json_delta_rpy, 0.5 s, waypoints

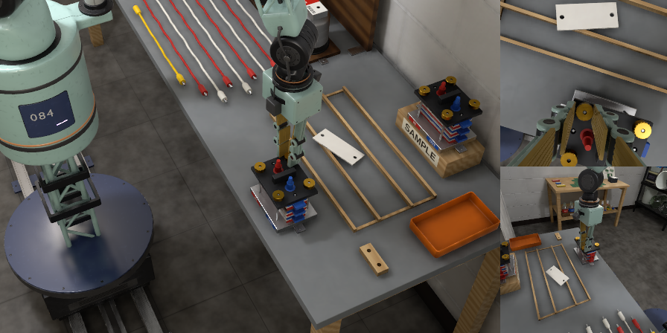R 523 485 127, 0 0 -100, 99 16 0, 29. Base. Camera 1538 -120 1428, -59 29 -75, 45 89 -1

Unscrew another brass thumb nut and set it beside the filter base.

{"arm": {"position": {"x": 2.2, "y": 25.1, "z": 1.2}, "rotation": {"roll": 0.0, "pitch": -0.1, "yaw": -0.1}}, "base": {"forward": -0.1, "left": -0.1, "turn_left": 0.0}}
